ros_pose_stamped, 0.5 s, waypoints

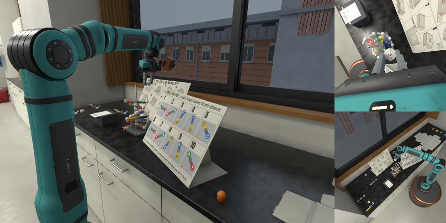R 571 331 1092, 3 35 -93, 100 -7 0, 29. Base. Camera 21 -566 1231, 58 76 -28, 80 -61 -1
pose: {position: {x: 0.5706, y: 0.3310, z: 1.0917}, orientation: {x: -0.718, y: -0.672, z: -0.133, w: 0.122}}
gripper: {position: 0.0289}
base: {forward: 0.0000, left: 0.0000, turn_left: 0.000}

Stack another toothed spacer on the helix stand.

pose: {position: {x: 0.5161, y: 0.3689, z: 1.1060}, orientation: {x: -0.731, y: -0.659, z: -0.135, w: 0.120}}
gripper: {position: 0.0229}
base: {forward: 0.0001, left: -0.0003, turn_left: 0.000}
